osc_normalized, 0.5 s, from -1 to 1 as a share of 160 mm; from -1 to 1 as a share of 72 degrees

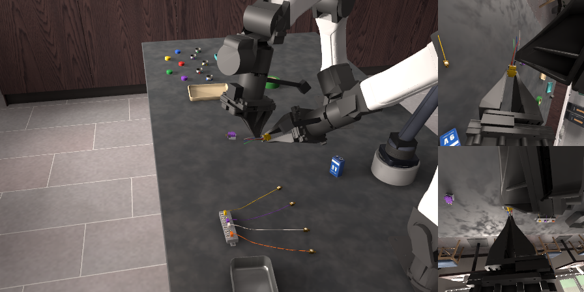R 332 -19 110, 17 16 -97, -46 89 6, 2. L 300 -28 91, 62 -44 -65, 17 -74 66, 16. Camera 459 740 599, -5 -82 -57, -100 5 1

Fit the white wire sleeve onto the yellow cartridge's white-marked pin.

[-0.014, -0.006, -0.003, 0.007, -0.007, 0.000, 1.00, 0.000, 0.000, 0.000, 0.000, 0.000, 0.000, 0.66]
